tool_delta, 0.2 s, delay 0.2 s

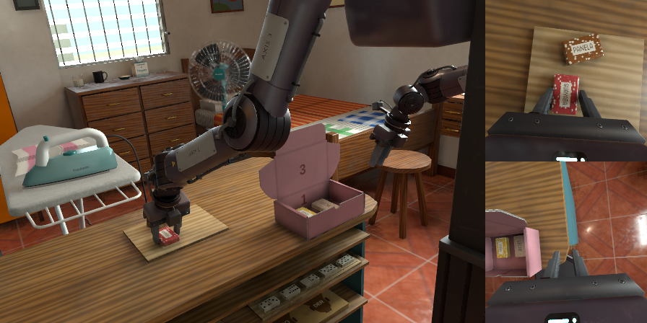R 368 441 1095, -33 93 19, 82 18 54, 24. L -252 529 911, -21 93 30, 81 0 58, 51. Base. Camera 553, -3 35 94, 100 9 0

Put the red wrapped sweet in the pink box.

R500500500500500500500 L509501477500500500495 B500500500
